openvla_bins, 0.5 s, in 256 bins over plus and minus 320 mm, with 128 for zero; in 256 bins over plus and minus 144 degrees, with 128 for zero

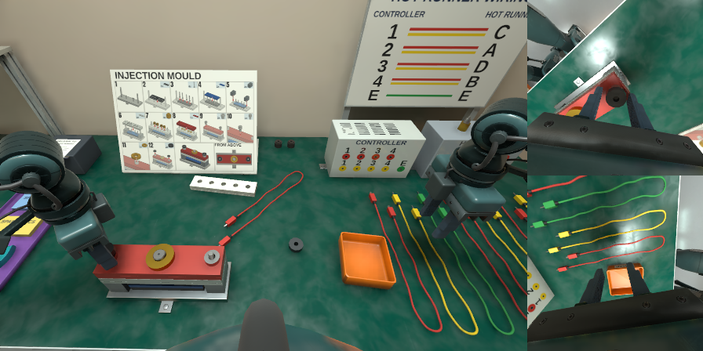R 323 87 473, 1 73 68, -1 68 -73, 40. L -286 136 447, 0 73 68, -63 -53 57, 44. Base. Head 0 43. Camera 527, 0 -73 -68

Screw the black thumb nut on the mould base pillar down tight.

128 128 128 128 128 128 93 128 128 128 128 87 90 103 128 128 128 128 128
